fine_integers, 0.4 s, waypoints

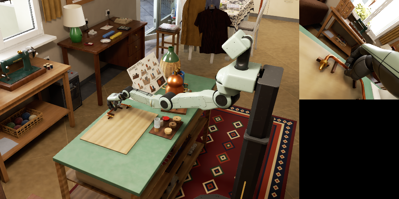R 929 -183 35, 15 -19 -97, 98 -9 17, 5, tips 19 43 148, 31 67 150, 8 68 149, -13 49 74. Base. Camera -153 1449 1314, 37 -77 -52, -90 -44 1
92880,-18280,3501,21575,19316,-158,534,1938,4287,14833,3065,6703,14994,785,6760,14917,-1340,4859,7411,0,0,0

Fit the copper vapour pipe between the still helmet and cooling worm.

92802,-18405,5617,21571,19290,-42,0,2149,6133,14186,2853,5776,14640,729,5879,14532,-1340,4981,6925,18,1,3
